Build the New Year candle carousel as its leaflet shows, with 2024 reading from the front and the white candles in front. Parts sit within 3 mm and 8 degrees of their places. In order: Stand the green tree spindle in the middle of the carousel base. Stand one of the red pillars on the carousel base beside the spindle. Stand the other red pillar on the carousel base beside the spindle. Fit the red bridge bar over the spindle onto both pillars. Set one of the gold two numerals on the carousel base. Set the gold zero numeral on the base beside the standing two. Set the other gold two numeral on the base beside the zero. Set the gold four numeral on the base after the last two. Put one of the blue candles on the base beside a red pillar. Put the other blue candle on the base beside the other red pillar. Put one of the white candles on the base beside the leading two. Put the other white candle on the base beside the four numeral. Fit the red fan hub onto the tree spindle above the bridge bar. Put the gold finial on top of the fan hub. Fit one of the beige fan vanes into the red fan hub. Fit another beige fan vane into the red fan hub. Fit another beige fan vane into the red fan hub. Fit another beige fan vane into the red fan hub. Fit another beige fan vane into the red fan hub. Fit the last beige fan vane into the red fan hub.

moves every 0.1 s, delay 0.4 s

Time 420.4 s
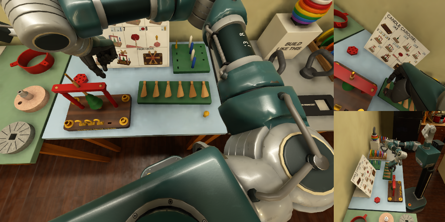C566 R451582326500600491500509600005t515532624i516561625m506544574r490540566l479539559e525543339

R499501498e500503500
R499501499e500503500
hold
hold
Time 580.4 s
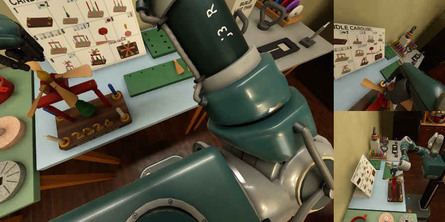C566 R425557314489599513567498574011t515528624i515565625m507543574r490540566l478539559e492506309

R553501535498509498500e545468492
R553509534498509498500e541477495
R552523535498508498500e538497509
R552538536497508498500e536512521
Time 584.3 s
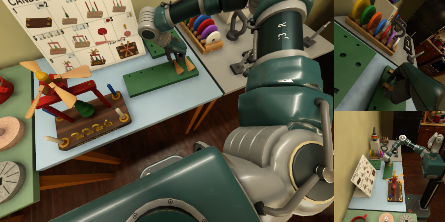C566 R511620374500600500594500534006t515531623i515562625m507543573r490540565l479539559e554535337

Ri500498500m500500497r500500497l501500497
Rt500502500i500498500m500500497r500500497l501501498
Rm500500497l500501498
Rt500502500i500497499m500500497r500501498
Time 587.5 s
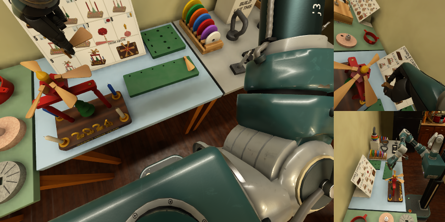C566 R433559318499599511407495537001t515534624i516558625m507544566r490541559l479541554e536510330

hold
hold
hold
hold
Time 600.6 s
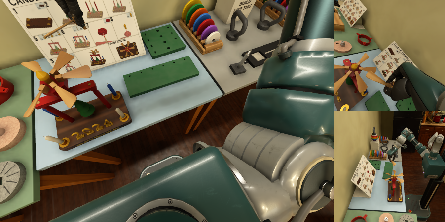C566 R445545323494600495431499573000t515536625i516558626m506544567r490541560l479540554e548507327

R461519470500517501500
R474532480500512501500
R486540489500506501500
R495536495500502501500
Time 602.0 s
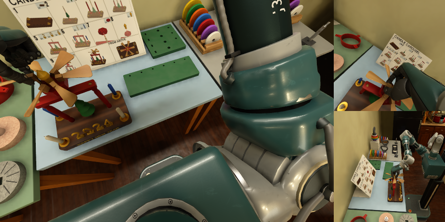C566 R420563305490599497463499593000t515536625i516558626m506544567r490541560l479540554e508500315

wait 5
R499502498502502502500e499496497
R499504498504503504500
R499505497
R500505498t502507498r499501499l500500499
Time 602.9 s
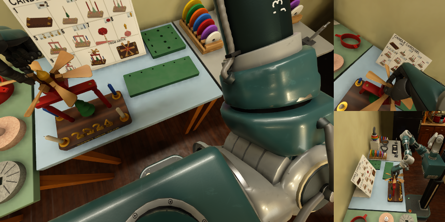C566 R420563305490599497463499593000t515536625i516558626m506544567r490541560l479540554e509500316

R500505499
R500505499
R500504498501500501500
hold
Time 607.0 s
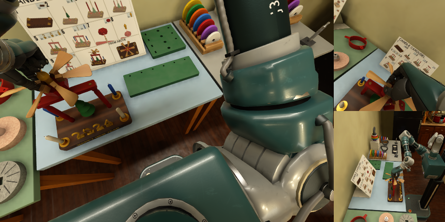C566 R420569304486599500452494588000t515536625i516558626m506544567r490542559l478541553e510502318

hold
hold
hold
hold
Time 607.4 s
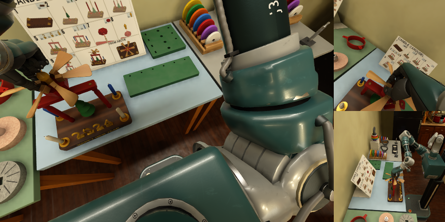C566 R420569304486599500456494590000t515536625i516558626m506544567r490542559l478541553e509501317

Rt500504499i501496499
Rt499500500i500499500
Rt500499500i500501500
Rt500498500i499502500
Rt501498500i500502500
Rt500497500i499503500
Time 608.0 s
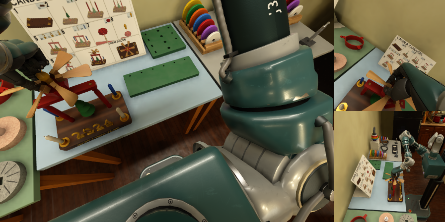C566 R420569304486599500458494590001t515535625i516559626m506544567r490542559l478541553e509501317

Rt500497500i500504500m500500502r500500502l500500502
Ri500502499m500499504r500498503l501498503
Rm500498504r501498504l501498503
Rm500499503r500498503l501499503
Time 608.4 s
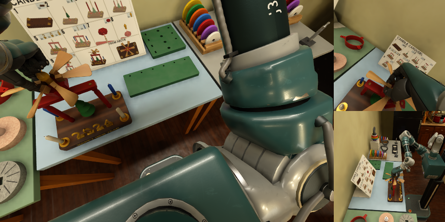C566 R420569304486599500458494590004t515533625i516561626m506544567r490542559l478541553e509501317

Rm500500502r500500502
Rm500501503r500500503l500500502
hold
Rm499501503r500501503l500500501
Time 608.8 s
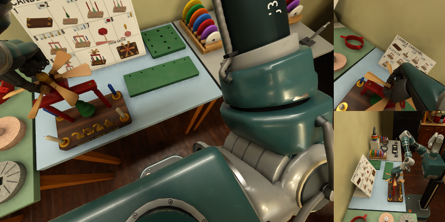C566 R420569304486599500457494590007t515531625i516563625m507542571r490539563l479539557e509501317

Rm499501503r500501503
Rt500500499m499501503
Rm500501502r500501502l500500501
hold
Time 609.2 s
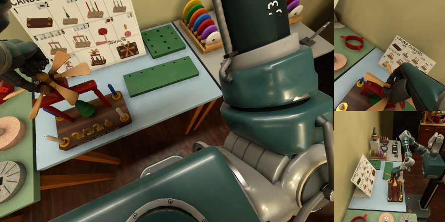C566 R420568304486599500458494590007t515531625i516563625m507543573r490539565l479539559e509501317

R500501499m500501501
R500495499r499500501e501496497
R499487499
R499474498m500500499
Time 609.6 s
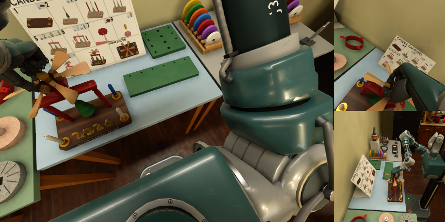C566 R420568304486599500458494590007t516531624i516563625m506544575r490541567l478539560e509501317

R500464498t499496500i499504500m500499499r500500499
R502458498t499490500i499509500m500499499
R504457496t500486500i500514500e511486490
R510459490t500483500i500517500
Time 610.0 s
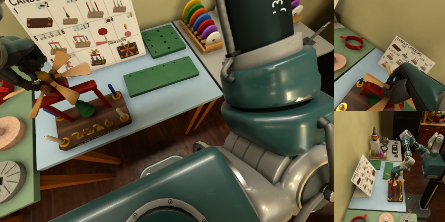C566 R420563304486599500457494590008t515531624i516563625m506544576r489541568l478539560e510499316

R515462485i500513500
R518472483
R518483483
R516493485
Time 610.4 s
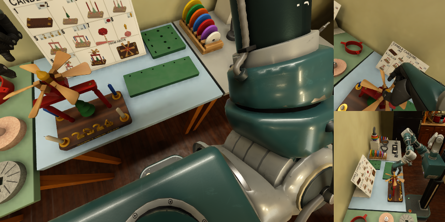C566 R422546302486599500458494590029t515517624i515577625m506544575r490541567l478539560e515493312

R512497488
R507500492
hold
hold
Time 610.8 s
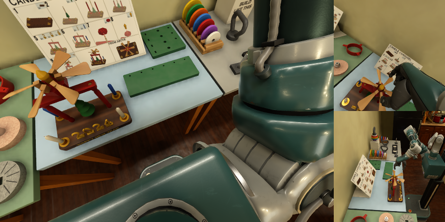C566 R428537296485599500457494590039t515510624i515584625m506544575r490541567l478539560e521489310

hold
hold
hold
hold
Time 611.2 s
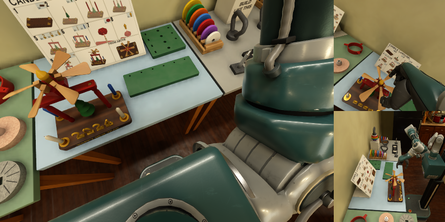C566 R431537294486599500457494590039t515510624i515584625m506544575r490541567l478539560e522489310

hold
R499501498
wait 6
R493500504500500497500t500507500i500494500
R484501510500499495500t500513500i500489500e485502498
R473509518500498492500t500512500i500488500
R468518521501498490500t500510500i500488500
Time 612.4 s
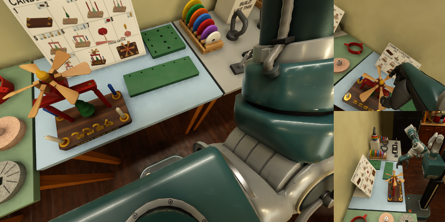C566 R431537294486599500457494590039t515510624i515584625m506544575r490541567l478539560e522489310

R475533517501499492500t500508500i500495500
R487542509501499496500t501501500i500495500
R497538502t501502500i500496500e490512507
R501526499t501500500i500497500r500500499e495507504
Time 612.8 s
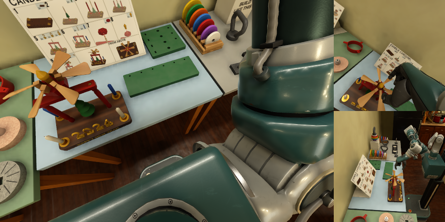C566 R423540300494600500456498590022t515521624i515573625m506543574r490541567l478539560e512492310

R501513498t500505499i500494498m500500497r500500497l501501498e498503502
Rt500502500i500499500m500501500r500500499l501500500
Rt500502500i500496500m500500499l500500499
Rt500499501i500502501m500500501l500500501
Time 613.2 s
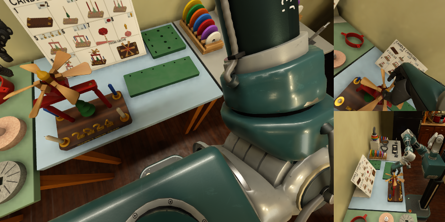C566 R419555303500600500455500589014t515526624i515567626m506543574r490541567l478539560e507497311

Rt500502500i500498499
Rt499500500i500502500m500500501r500500501
hold
Rt500499500
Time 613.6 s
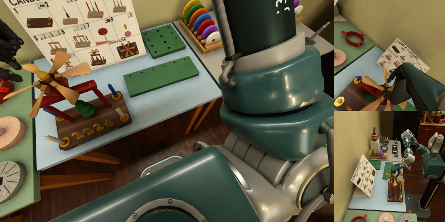C566 R419557304500600501455500589011t515528624i516564625m506544573r490541566l478539559e506497312

Ri499501500
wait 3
R500506499
R500512499
R501515498
R501514498499500500500
R501515498e496511508
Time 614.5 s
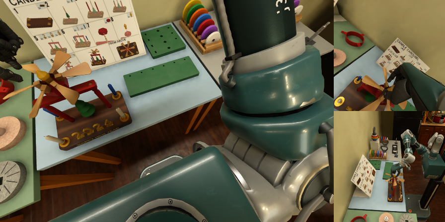C566 R419557304500600501455500589011t515528624i515565625m506544574r490541566l478539560e506497312

R500516499e494517511
R500514499e495515509
R500510499e496509505
R500505498
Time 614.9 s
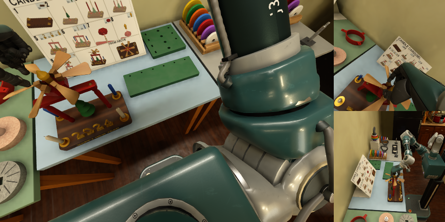C566 R419563303500600500455500589011t515528624i515565625m506544574r490541566l478539560e505500314

hold
hold
Rt500502500i500498500
Rt500505500i501496500
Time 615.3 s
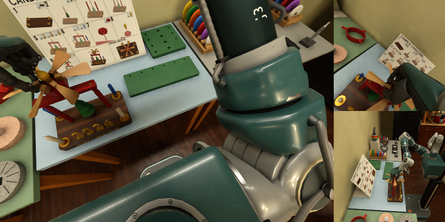C566 R419568303500600499455501589011t515528624i515565625m506544574r490541566l478539560e504504317

Ri501496500
Rt500504500i500495500
Rt500504500i500496500
Ri500496500
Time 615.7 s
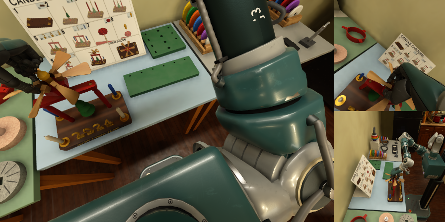C566 R419569303500600499455501589010t515529624i515564625m506544574r490541566l478539560e503504317

Rt500502500i500499500
Rt500503499i501496499m500500499r500500499l500500499
Rt500505498i501494498m500500497r500500497l501500497
Rt500506498i501493498
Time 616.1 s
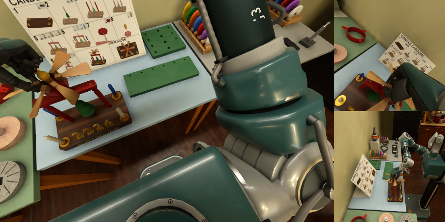C566 R419569303500600499455501589002t515534624i516559626m506544574r490541566l478539560e504504317

Rm500500497r500500497l501500497
Rm500500497r500500497
Rm500500497l500500498
Rt501506499m500500497r500501497l500501498
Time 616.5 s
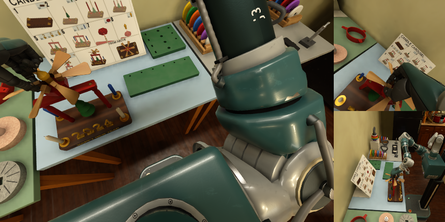C566 R419569303500600499455501589001t515535624i516558625m506544572r490541564l479539557e504504317

hold
hold
hold
hold
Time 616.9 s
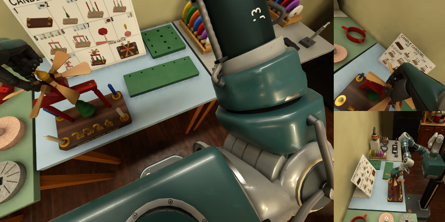C566 R419569303500600499455501589001t515535624i516558625m506544568r490541561l479540555e504504317

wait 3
R500500499501503500500
R500499499501506500500e494505501
R500499500500508500500
R500500501500508500500e493509503
R500500500
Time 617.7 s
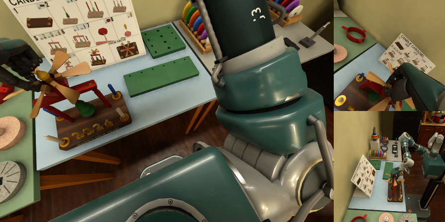C566 R419569303500600500456500590001t515535624i516558625m506544567r490541560l479540554e503504316

hold
hold
hold
hold
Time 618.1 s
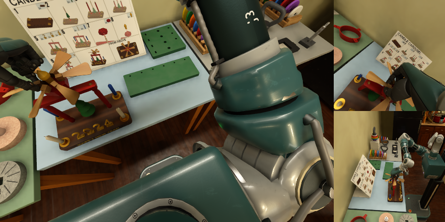C566 R419569304500600500465500594001t515535624i516558625m506544567r490541560l479540554e501507317

hold
hold
hold
R500500499500499500500e500505503
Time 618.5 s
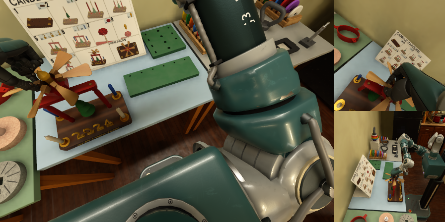C566 R419569304500600500465500594001t515535624i516558625m506544567r490541560l479540554e501507317

R500500498500497500500e501509507
R500500499500496500500e501511508
R500499499500496500500e502510508
Re501507505
R500500498500499500500
hold
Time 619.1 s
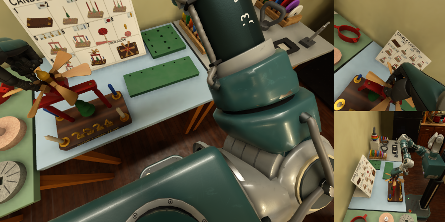C566 R419569304500600500462500593001t515535624i516558625m506544567r490541560l479540554e501509319

R500500499
hold
hold
hold
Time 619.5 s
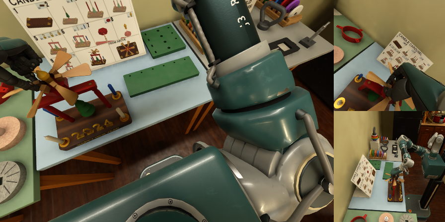C566 R419569304500600500460500591001t515535624i516558625m506544567r490541560l479540554e501511320

Rt501505499i500496499m500500499
Rt500502500i500499500
Rt500499500i500501500m500500501
Rt500498500m500500501
